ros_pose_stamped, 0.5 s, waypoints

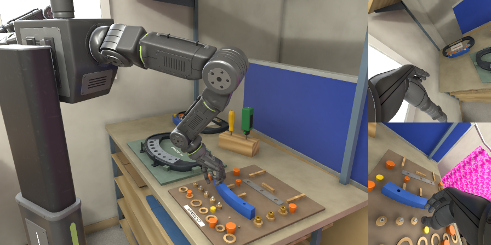R 237 -417 93, 0 1 -100, 47 -88 0, 16, tips 13 25 105, 20 54 105, 6 53 105, -8 34 55, -18 33 50. L 383 400 489, 0 0 -100, -100 0 0, 81, tips 13 10 103, 18 -89 104, 3 -90 105, -11 -90 102, -24 -88 86. Base. Camera -530 -805 609, 79 52 -33, 54 -84 -2
right_pose: {position: {x: 0.2371, y: -0.4170, z: 0.0927}, orientation: {x: -0.970, y: -0.243, z: -0.003, w: 0.002}}
right_gripper: {position: 0.0160}
right_thumb: {thumb_x: 0.0127, thumb_y: 0.0248, thumb_z: 0.1048}
right_index: {index_x: 0.0197, index_y: 0.0536, index_z: 0.1050}
right_middle: {middle_x: 0.0055, middle_y: 0.0534, middle_z: 0.1050}
right_ring: {ring_x: -0.0080, ring_y: 0.0338, ring_z: 0.0550}
right_little: {little_x: -0.0182, little_y: 0.0331, little_z: 0.0502}
left_pose: {position: {x: 0.3826, y: 0.4002, z: 0.4892}, orientation: {x: -0.707, y: 0.707, z: -0.003, w: 0.001}}
left_gripper: {position: 0.0806}
left_thumb: {thumb_x: 0.0127, thumb_y: 0.0104, thumb_z: 0.1033}
left_index: {index_x: 0.0177, index_y: -0.0891, index_z: 0.1042}
left_middle: {middle_x: 0.0033, middle_y: -0.0895, middle_z: 0.1052}
left_ring: {ring_x: -0.0105, ring_y: -0.0901, ring_z: 0.1021}
left_little: {little_x: -0.0236, little_y: -0.0879, little_z: 0.0857}
base: {forward: 0.0000, left: 0.0000, turn_left: 0.000}

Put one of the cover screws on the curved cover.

right_pose: {position: {x: 0.2014, y: -0.4562, z: 0.0681}, orientation: {x: -0.991, y: -0.131, z: -0.003, w: -0.002}}
right_thumb: {thumb_x: 0.0126, thumb_y: 0.0250, thumb_z: 0.1048}
right_index: {index_x: 0.0197, index_y: 0.0531, index_z: 0.1055}
right_middle: {middle_x: 0.0055, middle_y: 0.0532, middle_z: 0.1052}
right_little: {little_x: -0.0181, little_y: 0.0332, little_z: 0.0502}
left_pose: {position: {x: 0.3824, y: 0.4000, z: 0.4893}, orientation: {x: -0.707, y: 0.707, z: -0.003, w: 0.001}}
base: {forward: -0.0001, left: -0.0001, turn_left: 0.000}
